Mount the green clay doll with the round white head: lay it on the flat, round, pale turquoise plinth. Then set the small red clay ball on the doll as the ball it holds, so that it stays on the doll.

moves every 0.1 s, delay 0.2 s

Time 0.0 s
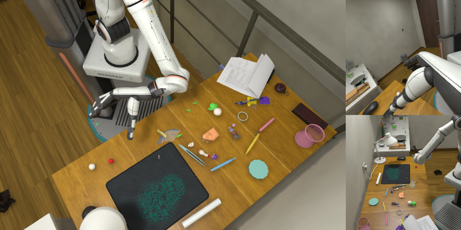C565 R445697326454552428413487547136t521485675i530648677m506649678r482650673l460647646e457599413

hold
Ri499500500m500497500
Ri497500500m500473498r500485502l500497502
Ri494500500m501438479r501441491l502469509
Ri493500499m502424446r502417458l509424494
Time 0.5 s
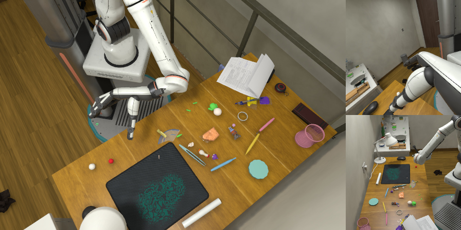C565 R445697326454552428413487547136t521485675i529648677m506647678r482649673l460647646e457599413

Rm503446440r503431425l510415454
Rm502478458r502470435l506447436
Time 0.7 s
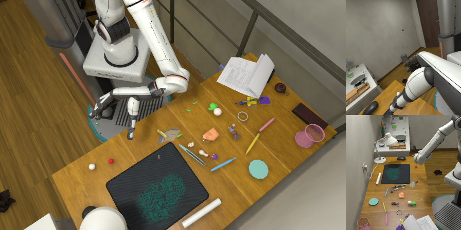C565 R445697326454552428413487547118t521484675i525648677m506599665r483606670l462625654e457599413

Rr501494467l501487452
Rm500498491r501500492l500501479
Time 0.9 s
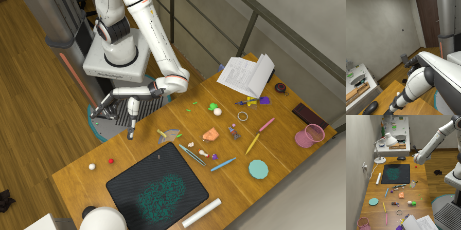C565 R445697326454552428413487547098t521484675i522644678m508564620r485558613l469557621e457599413

Ri500501500m500500493r501500497l501501493
R502500500500498500500t500506501i500496500l501500496
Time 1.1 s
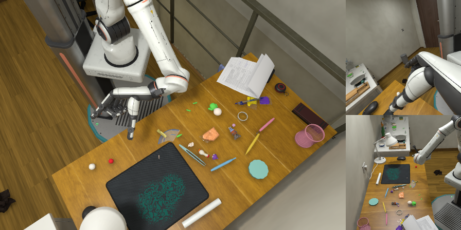C565 R445697326454552428413487547097t521484675i522643678m509562611r485557596l469555591e457599413

R506501499500495500500t500511501i500490500
R511502498500491499500t500513501i500488500
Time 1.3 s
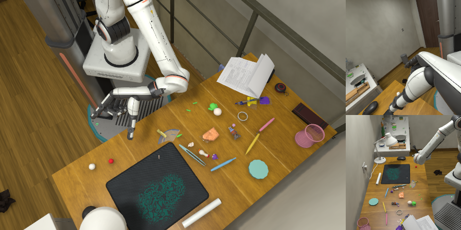C565 R445697326454552428413487547097t521485675i522643678m509562606r486557594l470555586e457599413

R516503497500488499500t500513500i500489500
R519504497500486499500t500512500i500495500
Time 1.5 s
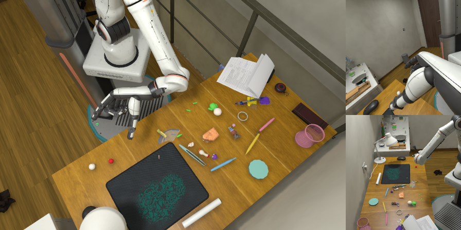C565 R447697325457552426410487543084t522493676i522635678m509562605r486557594l470555585e457599414

R523505496501483499500t500505500i500496500
R525507496502481499500t500502500
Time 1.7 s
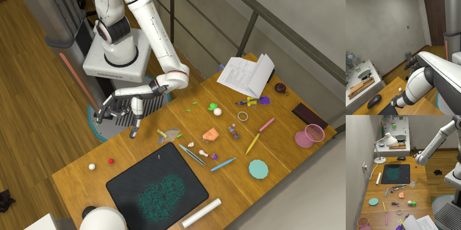C565 R452698324465552422407488534073t522501677i522628678m509562605r486557594l470555585e457598416

R527508495502481498500t500505500i500494500m500500498r500500498l501501498
R527508495502481498500t499500500i499500500m500500501r499500500l500500499
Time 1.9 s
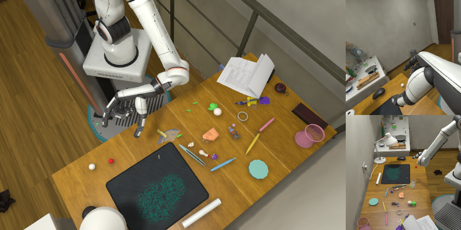C565 R457700323475553419403488522068t522505677i522627678m509562605r486557594l470555585e456597418

R528509494502481499500t499501500m500500501
R528510494503481499500t500499500r500500501l500500501
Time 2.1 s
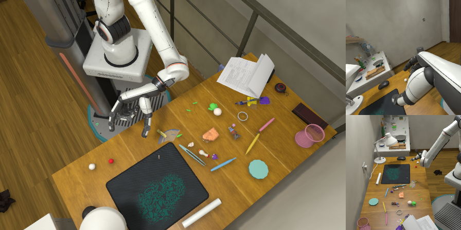C565 R464702322487554417401489508064t522507677i522624678m509562604r486557593l470556584e455597420

R528511493503480499500
R528510492503480499500
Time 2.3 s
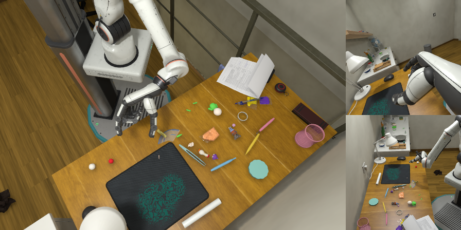C565 R471704320498555417401489495066t521507677i521626678m509562606r486557593l469555584e455597420

R528510491503481499500
R528510491503481499500
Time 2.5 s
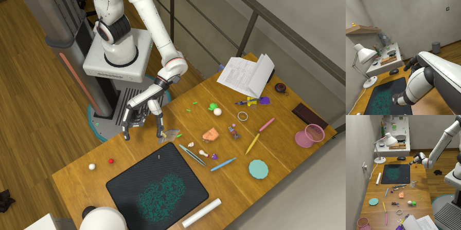C565 R477706318510557418403489480066t521507677i521626678m509562606r486557593l470555585e454597421

R528510491503481498500
R528509491503480498500
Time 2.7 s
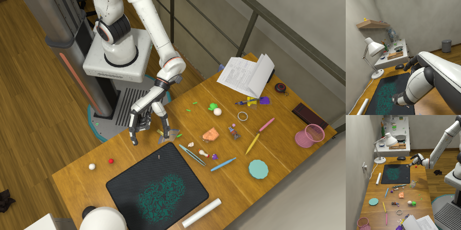C565 R483708317519558421405490470066t521507677i521626678m509562606r486557594l470555585e454597421

R527508492502481499500
R527507494502481499500
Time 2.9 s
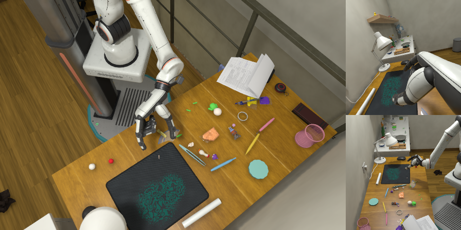C565 R492711314533559427412492454066t521507677i521626678m509562606r486557594l470555585e454597420

R527506495502481499500
R526505497502481499500
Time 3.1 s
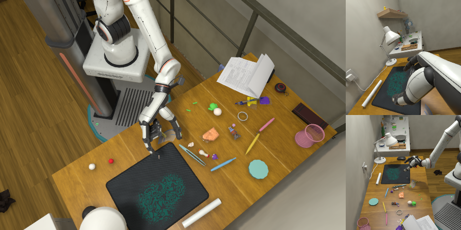C565 R498713313543560432419492442066t521507677i521626678m509562606r486557594l470555585e454597419

R526504499502481499500
R524502501502481499500
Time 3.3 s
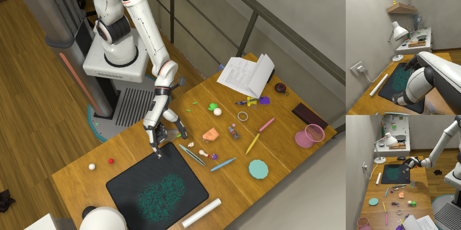C565 R505714312552561440428493431066t521507677i521626678m509562606r486557594l470555585e453597418

R522501504501481499500
R520501507501482499500
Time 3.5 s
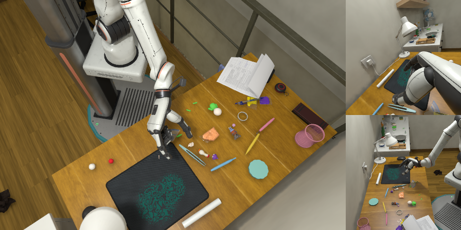C565 R511715313560562448438495422066t521507677i521626678m509562606r486557594l470555585e453597417

R518501509502483500500
R517500511501483501500
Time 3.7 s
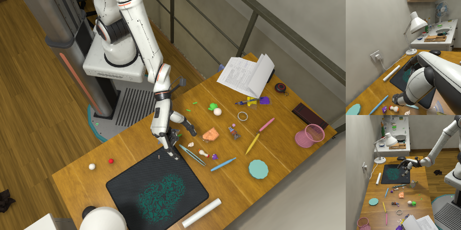C565 R516716314566562457449495414066t521507677i521626678m509562606r486557594l470555585e452597417

R516500513501483501500
R515500515501483501500
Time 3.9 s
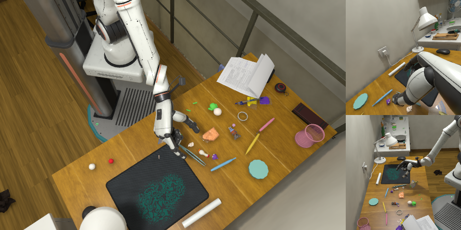C565 R520716317571563467460496408066t521507677i521626678m509562606r486557594l470555585e451597417

R514500516500483501500
R513501519500483501500
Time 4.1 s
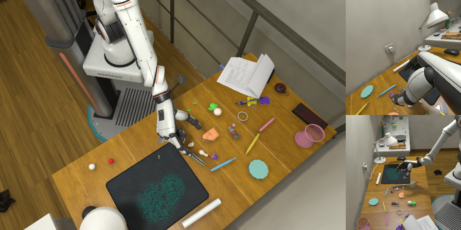C565 R523717319573563474469496405066t521507677i521626678m509562606r486557594l470555585e450597416

R513503522501482502500
R512503524500481502500
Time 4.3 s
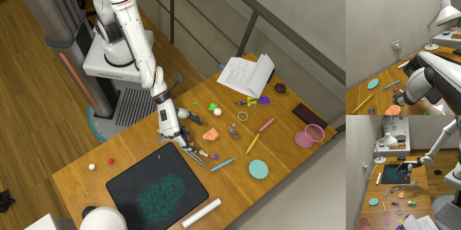C565 R527717324575565485484495401066t521507677i521626678m509562606r486557594l470555585e449597416

R511504525500481501500
R510505527501481501500
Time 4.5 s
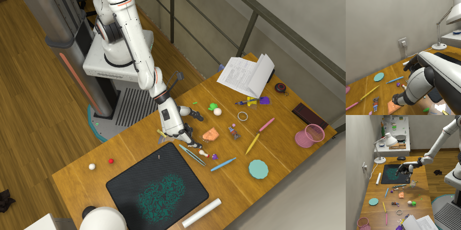C565 R530718330575566495498495400066t521507677i521626678m509562606r486557594l470555585e449597416

R509506529501481502500
R507507530501481502500
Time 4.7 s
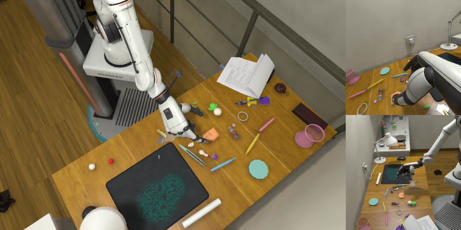C565 R533719336574567505511495401066t521507677i521626678m509562606r486557594l470555585e449597415

R505509532502480501500
R504512532502481501500
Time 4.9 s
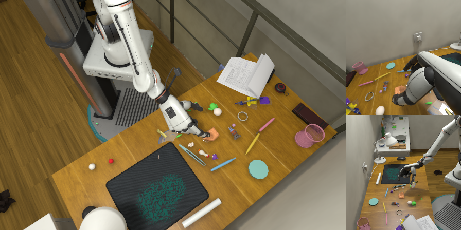C565 R534721343571569515525496403066t521507677i521626678m509562606r486557594l470555585e449597414

R504517532502482501500
R506524527503487501500
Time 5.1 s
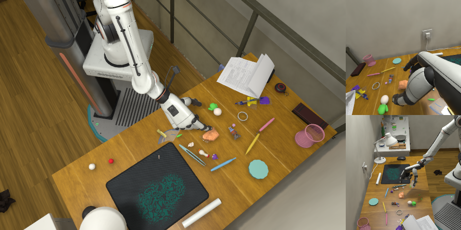C565 R535723350567569526539497408066t521507677i521626678m509562606r486557594l470555585e450598412

R508530518502493500500
R509528510
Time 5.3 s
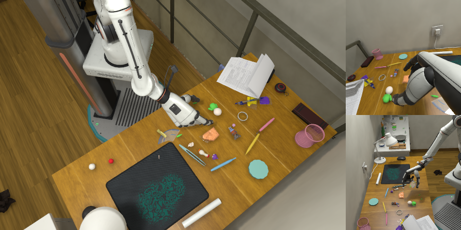C565 R536728358563570535549499413066t521507677i521626678m509562606r486557594l470555585e452599408

R506523505
R503514503
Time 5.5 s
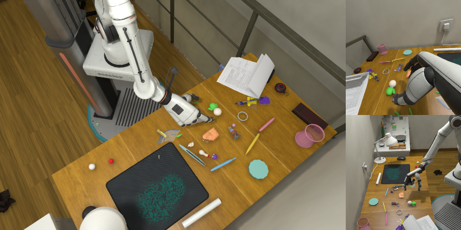C565 R538734361561569538553500415066t521507677i521626678m509562606r486557594l470555585e456602402

hold
hold
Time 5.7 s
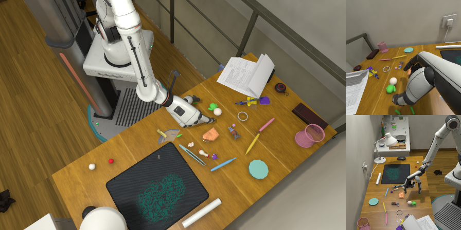C565 R539739362561569538553500415066t521507677i521626678m509562606r486557594l470555585e459604399

hold
hold
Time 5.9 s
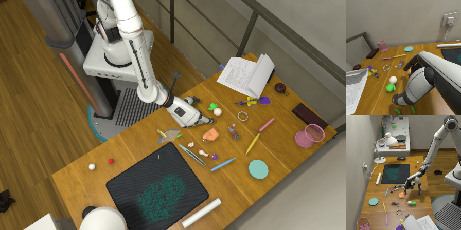C565 R539740362562569538553500415066t521507677i521626678m509562606r486557594l470555585e459605398

R500500500
R501501501t500503500i500498500
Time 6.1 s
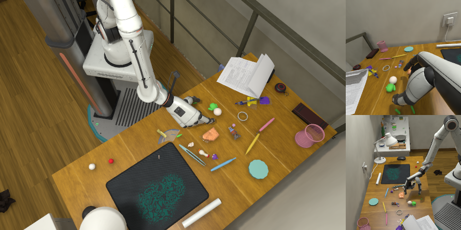C565 R539739362562569538552500415066t521507677i521626678m509562606r486557594l470555585e459604399

R506503504m500500499l501500499
R512506507499500501500t500508500i500493500m500500497r500501497l501500497
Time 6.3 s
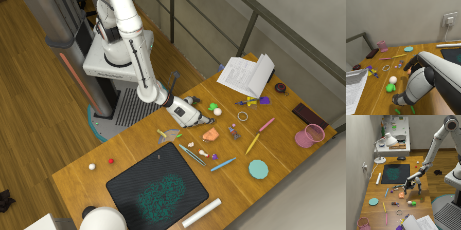C565 R539740362562569538552500415066t521507677i521626678m509562606r486557594l470555585e459605398

R518511509t500501500i500499500m500499500r500500501l501500500
R521514510499500500500t500499500m500500501r500500501l500500501
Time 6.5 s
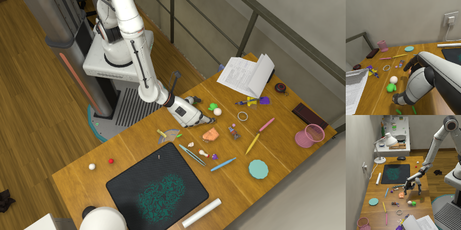C565 R542741363561570538553500415061t521510677i521623678m509562604r486557593l470556584e461605398

R519515510
R516515509
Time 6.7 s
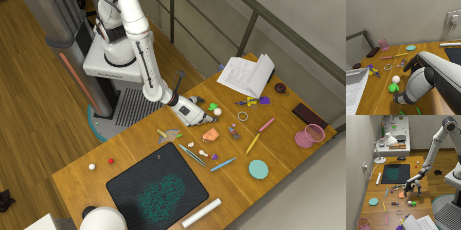C565 R546744365561570537553499415060t521511677i521623678m509561605r486557594l470555584e465607397

R512513507
R509512506
